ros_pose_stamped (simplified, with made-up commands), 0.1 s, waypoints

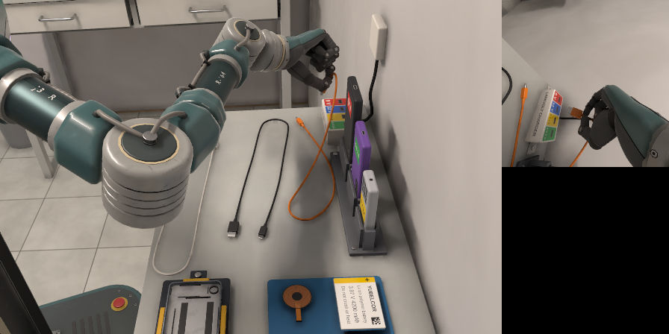R 644 -141 111, 67 -33 -66, 59 78 21, 0, tips 18 38 106, 19 52 108, 7 45 63, -10 43 56, -22 42 51. Base. Camera 253 -896 597, 22 75 -63, 94 -33 -6
pose: {position: {x: 0.6443, y: -0.1415, z: 0.1114}, orientation: {x: 0.329, y: 0.850, z: -0.036, w: 0.411}}
gripper: {position: 0.0000}
thumb: {thumb_x: 0.0178, thumb_y: 0.0383, thumb_z: 0.1063}
index: {index_x: 0.0190, index_y: 0.0522, index_z: 0.1079}
middle: {middle_x: 0.0068, middle_y: 0.0445, middle_z: 0.0627}
ring: {ring_x: -0.0099, ring_y: 0.0433, ring_z: 0.0558}
little: {little_x: -0.0220, little_y: 0.0422, little_z: 0.0509}
base: {forward: 0.0000, left: 0.0000, turn_left: 0.000}

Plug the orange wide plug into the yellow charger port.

pose: {position: {x: 0.6498, y: -0.1483, z: 0.1185}, orientation: {x: 0.215, y: 0.829, z: -0.087, w: 0.510}}
thumb: {thumb_x: 0.0188, thumb_y: 0.0464, thumb_z: 0.1021}
index: {index_x: 0.0203, index_y: 0.0461, index_z: 0.1035}
middle: {middle_x: 0.0068, middle_y: 0.0444, middle_z: 0.0628}
ring: {ring_x: -0.0100, ring_y: 0.0436, ring_z: 0.0555}
little: {little_x: -0.0216, little_y: 0.0422, little_z: 0.0510}
base: {forward: -0.0007, left: -0.0005, turn_left: 0.000}
